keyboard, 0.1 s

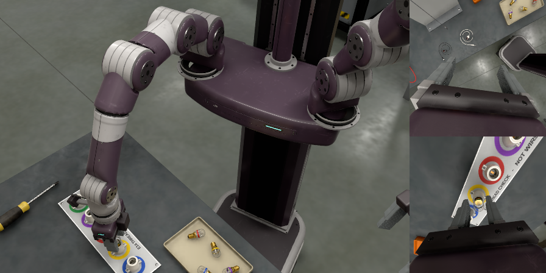R -227 998 576, 1 100 1, 17 -1 98, 36. L 356 733 409, -33 94 -11, -8 9 99, 94. Base. Camera 1059, 0 73 68, 100 0 0

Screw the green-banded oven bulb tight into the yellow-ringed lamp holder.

R> x19
